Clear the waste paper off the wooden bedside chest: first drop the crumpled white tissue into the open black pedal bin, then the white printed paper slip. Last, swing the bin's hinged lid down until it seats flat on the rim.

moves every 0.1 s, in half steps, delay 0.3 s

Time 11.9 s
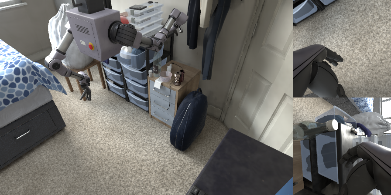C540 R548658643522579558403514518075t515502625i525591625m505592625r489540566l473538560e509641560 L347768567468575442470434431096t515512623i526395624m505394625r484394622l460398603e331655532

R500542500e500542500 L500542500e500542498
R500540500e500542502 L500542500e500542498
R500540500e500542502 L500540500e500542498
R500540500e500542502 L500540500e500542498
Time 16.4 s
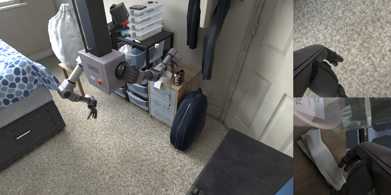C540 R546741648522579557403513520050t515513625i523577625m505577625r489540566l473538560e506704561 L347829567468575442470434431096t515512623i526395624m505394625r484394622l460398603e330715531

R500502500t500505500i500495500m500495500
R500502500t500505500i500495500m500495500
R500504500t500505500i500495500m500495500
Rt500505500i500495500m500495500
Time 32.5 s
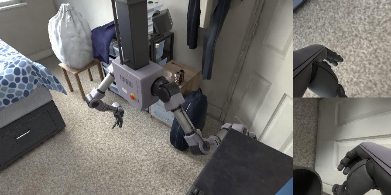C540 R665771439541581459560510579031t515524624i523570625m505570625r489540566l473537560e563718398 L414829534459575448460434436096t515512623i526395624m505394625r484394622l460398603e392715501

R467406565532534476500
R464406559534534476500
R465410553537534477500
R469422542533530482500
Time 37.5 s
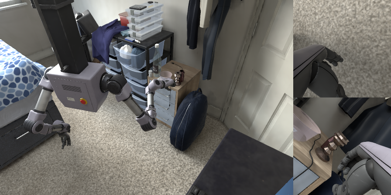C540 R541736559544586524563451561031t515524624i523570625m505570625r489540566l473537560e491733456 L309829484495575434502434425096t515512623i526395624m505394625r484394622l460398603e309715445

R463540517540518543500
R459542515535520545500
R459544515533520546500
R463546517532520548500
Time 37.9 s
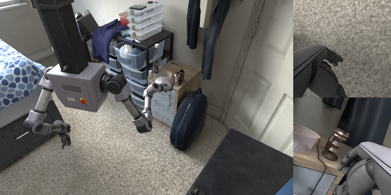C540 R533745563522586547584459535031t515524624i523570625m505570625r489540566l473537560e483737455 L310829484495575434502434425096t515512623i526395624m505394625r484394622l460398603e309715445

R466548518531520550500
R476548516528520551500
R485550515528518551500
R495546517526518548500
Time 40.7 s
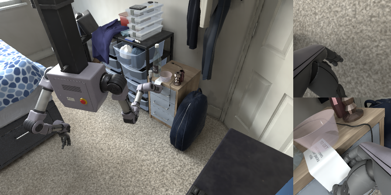C540 R512758594485557580597525501031t515524624i523570625m505570625r489540566l473537560e459745484 L310829484495575434502434425096t515512623i526395624m505394625r484394622l460398603e309715445

R499498497502512516500t500503500i500497500m500497500
R499494497505522530500t500504500i500495500m500495500
R497488497506530542500t500504500m500495500
R498486495506534548500t500504500i500495500m500495500
R498486495505536550500t500503500i500495500m500495500
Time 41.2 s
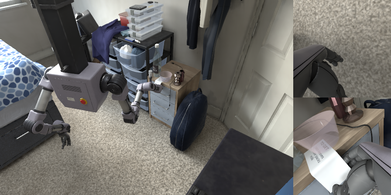C540 R512757594485554582594535494026t515526624i522567625m505567625r489540566l473537560e459745485 L310829484495575434502434425096t515512623i526395624m505394625r484394622l460398603e309715445

R497486497507534551500t500503500i500495500m500495500
R497486497506534552500t500503500i500495500m500495500
R497484497504534552500t500504500i500495500m500495500
R499486497504530547500t500504500i500495500m500495500
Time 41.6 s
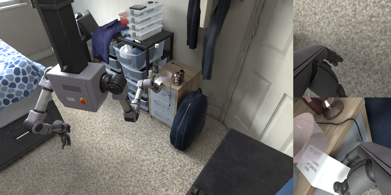C540 R512754593488547588575562477017t515530624i522562625m505561625r489540566l473537560e462744489 L310829484495575434502434425096t515512623i526395624m505394625r484394622l460398603e309715445

R498488499504526541500t500504500i500495500m500495500
R498488499503522534500t500504500i499495500m500495500
R498492499501518529500t500504500i499494500m500495500
R500496500502510516500t500504500i499494499m500495500
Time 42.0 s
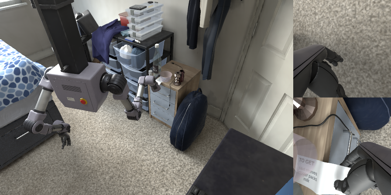C540 R511751593494539592543584467006t515534624i521556625m505555625r489540566l473537560e468742491 L310829485495575434502434425096t515512623i526395624m505394625r484394622l460398603e309715445

Rt500504500m500495500
Rt500505500i500496499
Rt500507500
Rt500505499i500498499
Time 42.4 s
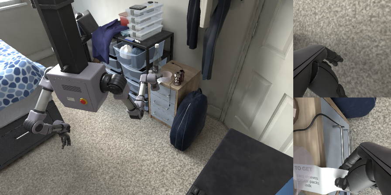C540 R511750593498537593525590465000t515538625i521550626m505549626r489540566l473537560e470741491 L310829485495575434502434425096t515512623i526395624m505394625r484394622l460398603e309715445

Rt501509497i500495498m500496497r500500499l500500499
Rt501514495i499492497m500493496r500500497l500500498
Rt502517494i499492497m500493496l500500497
Rr500500497
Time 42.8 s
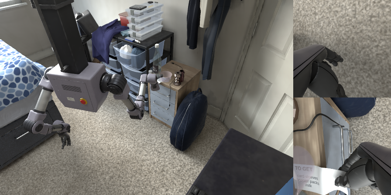C540 R511750593498537593525590465000t515538626i521549625m505548626r489540566l473537559e470741491 L310829484495575434502434425096t515512623i526395624m505394625r484394622l460398603e309715445

Rr500500497l500500498
Rr500500497l500500498
Rr500500497l500500498
Rr500501497l500500498
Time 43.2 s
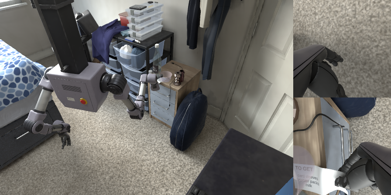C540 R511750593498537593525590465000t515538625i521549625m505547625r489540563l473537557e470741491 L310829484495575434502434425096t515512623i526395624m505394625r484394622l460398603e309715445

Rr500501497l500501498
Rl500501498
R500494500r500501498l500501498
R502484501
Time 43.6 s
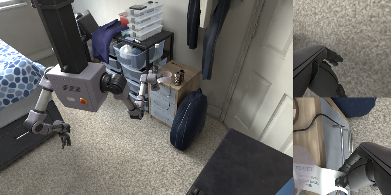C540 R511750593498537593525590465000t515538625i521549625m505547625r488541558l473538553e470741491 L310829484495575434502434425096t515512623i526395624m505394625r484394622l460398603e309715445

R503470503500502500500r500501499l500501499
R505456504
R503446503499502497500l500501499
R501442503500502496500l500501499
R500444500500502494500
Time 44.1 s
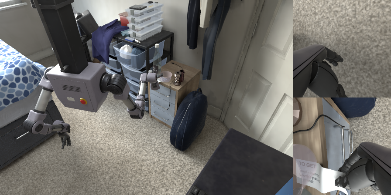C540 R512746593498537593525590465000t515538625i521549625m505547625r488542556l472539551e472740493 L310829484495575434502434425096t515512623i526395624m505394625r484394622l460398603e309715445

R497444497501502492500
R497444492500502489500
R494444489501502487500
R491448485501502483500
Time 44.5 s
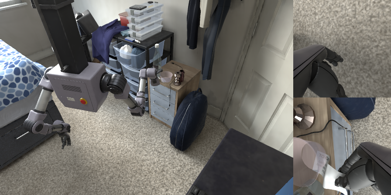C540 R512734593501537593527589464000t515538625i521549625m505547625r488542556l472540551e472739499 L310829485495575434502434425096t515512623i526395624m505394625r484394622l460398603e309715445

R486454481500502480500
R486464470495500481500
R490478452489500480500
R500498437477500477500
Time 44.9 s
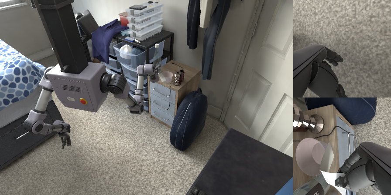C540 R511723590506536593536586464000t515538625i521549625m505547625r488542556l472540550e467738504 L310829485495575434502434425096t515512623i526395624m505394625r484394622l460398603e309715445

R514518430464500472500
R525528424454500465500
R533528416448500463500
R532522407452502465500
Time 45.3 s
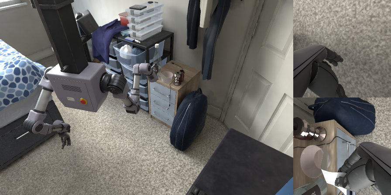C540 R510720580512545588549575455000t514538625i521548625m505546625r488543556l472540550e461740503 L310829484495575434502434425096t515512623i526395624m505394625r484394622l460398603e309715445

R531510405462504467500
R527502409473504471500
R524496421480504476500
R517498444486504481500
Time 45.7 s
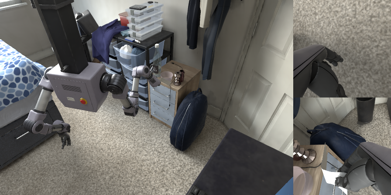C540 R516726562526567570563543435000t514538625i520548625m505546625r488543556l472540550e459742495 L310829485495575434502434425096t515512623i526395624m505394625r484394622l460398603e309715445

R509498473
hold
hold
hold
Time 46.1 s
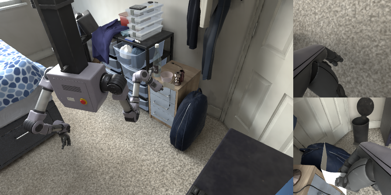C540 R521725547538570560567524430000t514538625i520548625m505546625r488543556l472540550e461744486 L310829484495575434502434425096t515512623i526395624m505394625r484394622l460398603e309715445

hold
hold
hold
hold
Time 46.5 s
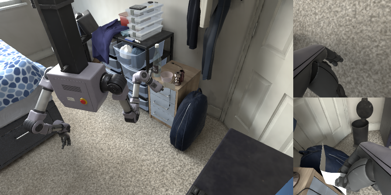C540 R521725547539570560567524429000t514538625i520548625m505546625r488543556l472540550e461744486 L310829485495575434502434425096t515512623i526395624m505394625r484394622l460398603e309715445

B501499499
B505495494
B511490488
B517485481
B523480476
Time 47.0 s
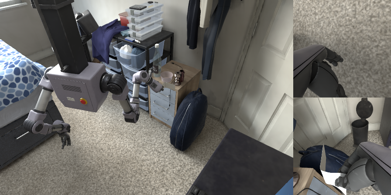C540 R522725546539570560566524429000t514538625i520548625m505546625r488543556l472540550e462744486 L310828485494575434501434425096t515512623i526395624m505394625r484394622l460398603e310715446

B528475469
B533469463
B538465458
B541462455
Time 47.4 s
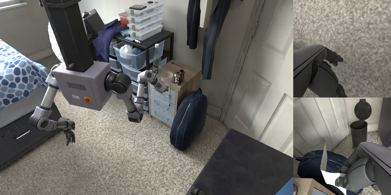C540 R536725544543570557561524425000t514538625i520548625m505546625r488543556l472540550e472744487 L320828497490575435496434425096t515512623i526395624m505394625r484394622l460398603e317715457

B545457450
B548454446
R506498499498500500500 B550452444
B552450441
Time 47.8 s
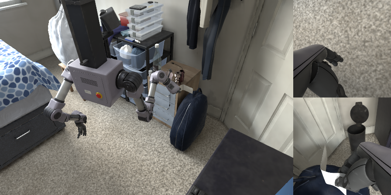C540 R563725536550570551551524418000t514538625i520548625m505546625r488543556l472540550e493744488 L343828517481575436487434426096t515512623i526395624m505394625r484394622l460398603e335715478

B554448439
B554448438
B554448438
B555447438
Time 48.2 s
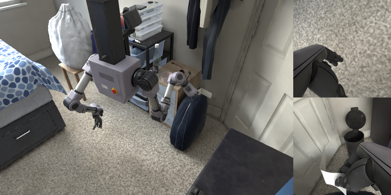C540 R597725520557570542537524410000t514538625i520548625m505546625r488543556l472540550e519744485 L377828539471575440475434429096t515512623i526395624m505394625r484394622l460398603e362715502

B553449441
B551450442
B549453444
B547455446
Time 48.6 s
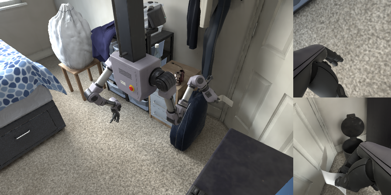C540 R629725498564570531521524405000t515538625i520548625m505546625r488543556l472540550e546744477 L416829555461575446463434435096t515512623i526395624m505394625r484394622l460398603e394715521

B543459451
B540462455
R496502499 B537466459
B532472465
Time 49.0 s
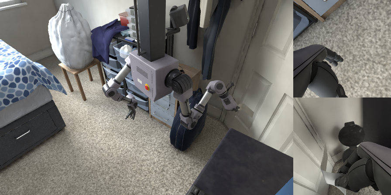C540 R653725475568570521506524403000t515538625i520548625m505546625r488543556l472540550e567744466 L451829563453575453453434441096t515512623i526395624m505394625r484394622l460398603e424715533

B527476471
B521481477
B515486483
B509492489
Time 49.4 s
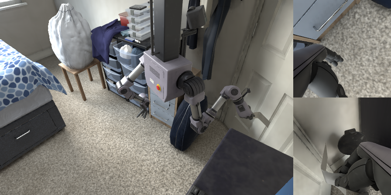C540 R667725456570570514496523403000t515538625i520548625m505546625r488543556l472540550e581744457 L476829566449575458447434447096t515512623i526395624m505394625r484394622l460398603e446715538

B504497496
hold
hold
hold
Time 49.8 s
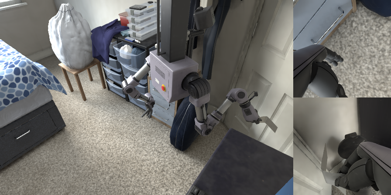C540 R671725450570570511492523403000t515538625i520548625m505546625r488543556l472540550e585744454 L484829565447575460445434449096t515512623i526395624m505394625r484394622l460398603e453715540

hold
hold
hold
hold
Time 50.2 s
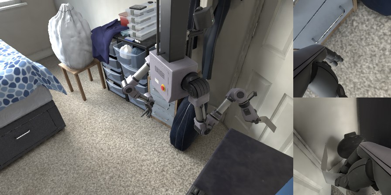C540 R671725451570570511492523403000t515538625i520548625m505546625r488543556l472540550e585744454 L482829566447575460445434448096t515512623i526395624m505394625r484394622l460398603e453715540

hold
hold
R501502497
R498520490495502503500
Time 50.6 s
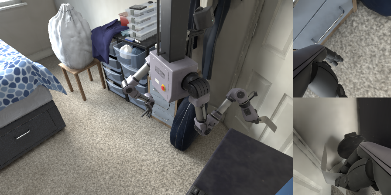C540 R671725451570570511492523403000t515538625i520548625m505546625r488543556l472540550e585744454 L483829566447575460445434448096t515512623i526395624m505394625r484394622l460398603e453715540

R491542480492504506500
R486562469487508510500
R484576461485508511500
R483590455482508513500
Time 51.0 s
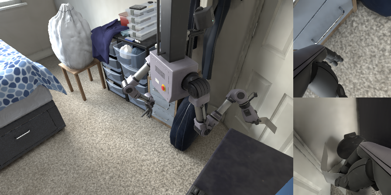C540 R670731448568573507490519402000t515538626i520548625m505546625r488543556l472540550e582745452 L483829566447575460445434448096t515512623i526395624m505394625r484394622l460398603e453715540

R482596453481510511500
R482604451481510511500
R482604451481508511500
R479600450482508513500
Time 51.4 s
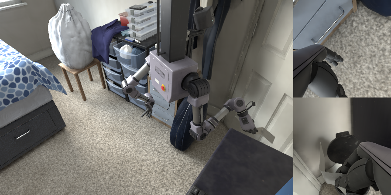C540 R667747439563578495483507402000t515538626i520548625m505546625r488543556l472540550e573745443 L483829566447575460445434448096t515512623i526395624m505394625r484394622l460398603e453715540

R474598448480510514500
R474600448482510513500
R480602452484510512500
R490604460487508510500
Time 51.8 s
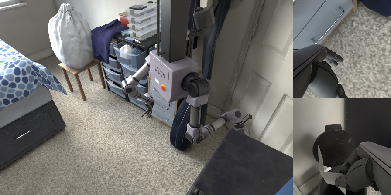C540 R662768428555581480477492403000t515538626i520548625m505546625r488543556l472540550e566744436 L483829566447575460445434448096t515512623i526395624m505394625r484394622l460398603e453715540

R498600472492504506500
R500592482
R499580489
R497564493501500502500
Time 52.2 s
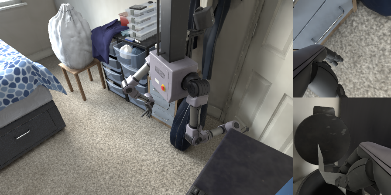C540 R659789419548582469472481406000t515538626i520548625m505546625r488543556l472540550e566744436 L483829566447575460445434448096t515512623i526395624m505394625r484394622l460398603e453715540

R496550495
R499528498
R500510500
hold
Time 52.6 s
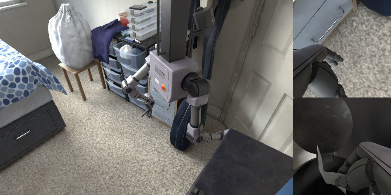C540 R659804417547583469473481406000t515538626i520548625m505546625r488543556l472540550e569745438 L483829566447575460445434448096t515512623i526395624m505394625r484394622l460398603e453715540

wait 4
R499498498
hold
hold
hold
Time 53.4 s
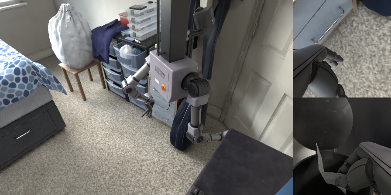C540 R659805417547583469473481406000t515538626i520548625m505546625r488543556l472540550e569745439 L483829566447575460445434448096t515512623i526395624m505394625r484394622l460398603e453715540

hold
R501504502t501514495i500496498m500498498l500500501
R500506500t501502498i501507501m500509500r500499504l500499504
R500506500t501489499i502518502m500520501r500500507l501498507
R500506500t501485499i502522501m500522501r500498509l500499506
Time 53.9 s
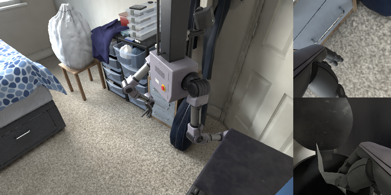C540 R659805417547583469473481406000t515537626i520548625m505546625r488543556l472540550e569745439 L483829566447575460445434448096t515512623i526395624m505394625r484394622l460398603e453715540

Rt500485500i502518499m500517500l500499504
Rm500508500l500499503
Rt500497500
hold
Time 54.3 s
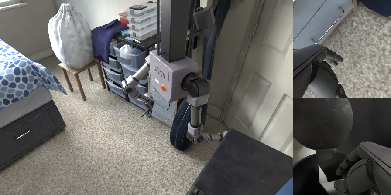C540 R659806417547583469473481406025t515526624i522566626m505567625r489541564l473538557e569745439 L483829566447575460445434448096t515512623i526395624m505394625r484394622l460398603e453715540

hold
hold
hold
hold
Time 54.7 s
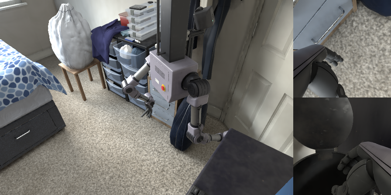C540 R659806417547583469473481406036t515521624i523572626m505572625r489540566l473537560e569745439 L483829566447575460445434448096t515512623i526395624m505394625r484394622l460398603e453715540

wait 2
R501488502
R502474504
R504456503496498502500
R504442498494496505500
R507424488487492510500
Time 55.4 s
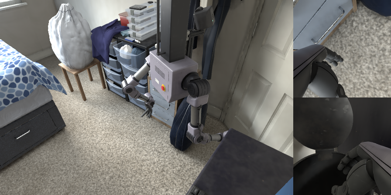C540 R659804418547583469473481406036t515521624i523572626m505572625r489540566l473537560e569745439 L483829566447575460445434448096t515512623i526395624m505394625r484394622l460398603e453715540

R515410475481488516500
R524402462474484521500
R529396453472482524500
R530396451472484526500
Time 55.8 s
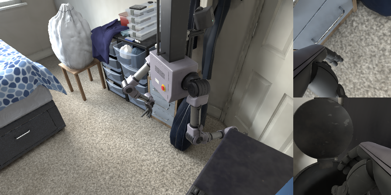C540 R660791416544583466478474406036t515521624i523572626m505572625r489540566l473537560e568744434 L483829566447575460445434448096t515512623i526395624m505394625r484394622l460398603e453715540

R530394451472484526500
R528392456473484526500
R526392457473482528500
R526400452473482528500
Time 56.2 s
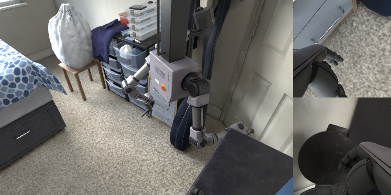C540 R666767406533582454498452412036t515521624i523572626m505572625r489540566l473537560e574740422 L483829566447575460445434448096t515512623i526395624m505394625r484394622l460398603e453715540

R526412443477482526500
R527438439483488519500
R525458435488492512500
R522478443492496506500
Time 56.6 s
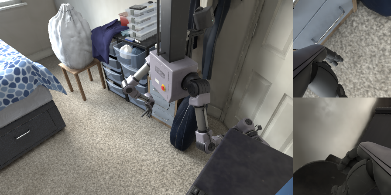C540 R670749397525579444516440422036t515521624i523572626m505572625r489540566l473537560e581730407 L483829566447575460445434448096t515512623i526395624m505394625r484394622l460398603e453715540

R516488455
R510496473
hold
hold
